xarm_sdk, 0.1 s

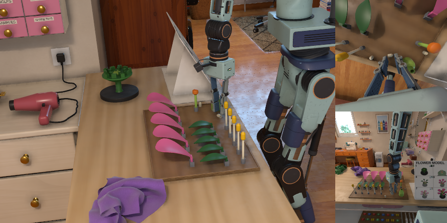R 365 225 826, 1 1 -100, 58 -82 0, 24. Base. Camera 650 1708 1527, -6 -90 -42, -99 10 -7
arm.set_servo_cartesian([364.8, 224.7, 826.5, -179.9, -0.5, 35.2])
arm.set_gripper_position(145)
base.move(0.0, 0.0, 0.0)

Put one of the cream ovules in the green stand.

arm.set_servo_cartesian([366.7, 225.3, 826.5, -179.9, -0.5, 50.2])
base.move(-0.1, -0.1, 0.0)
